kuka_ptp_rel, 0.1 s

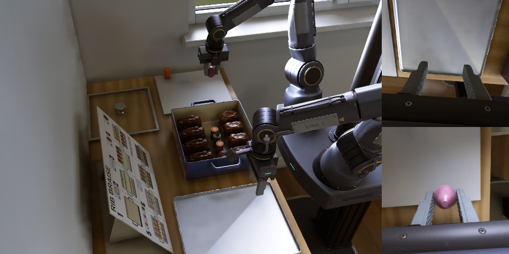R joints -5 8 -22 113 -32 55 91, 363 -383 1010, 0 -18 -98, -100 1 0, 32. L joints 7 10 16 108 -25 67 19, 392 228 1053, 0 0 -100, -1 -100 0, 53. Torso joints 537. Base. Camera 729 889 1946, -16 -71 -68, -98 22 0

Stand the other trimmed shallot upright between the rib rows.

R: PTP_REL {A1 -2.86, A2 1.34, A3 1.84, A4 0.41, A5 0.00, A6 0.82, A7 4.92}
R: GRIP(27.4)
